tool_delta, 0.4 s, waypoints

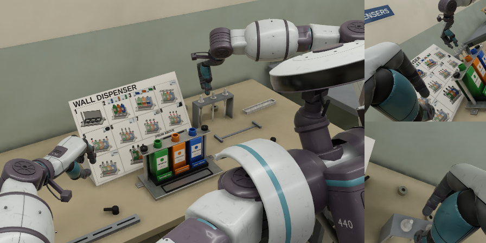R 79 690 1392, 1 100 -1, -24 1 97, 16, tips 21 32 153, 23 83 155, 9 54 93. L -273 657 854, 19 81 55, -27 58 -77, 4, tips 21 -41 153, 24 -76 155, 8 -54 93. Base. Camera 1671, -1 52 85, 100 2 0

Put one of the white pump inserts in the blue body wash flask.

R515505539499501500501t500500500i500501500m500500500 L500500500500500500501t500499500i500500500m500500500 B500500500
